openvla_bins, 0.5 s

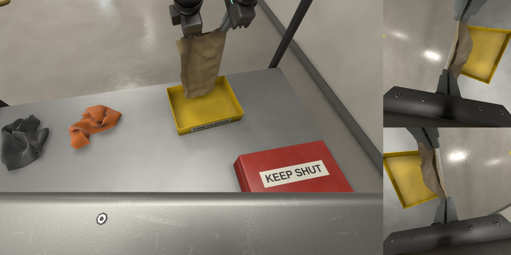R 104 -319 554, -20 10 97, -26 -97 5, 3. L -12 -288 537, -3 6 100, 25 97 -5, 2. Base. Head 0 61. Camera 674, 0 -48 -88

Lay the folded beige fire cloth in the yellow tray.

126 128 144 129 127 129 0 126 129 144 129 128 128 0 128 128 128 128 128
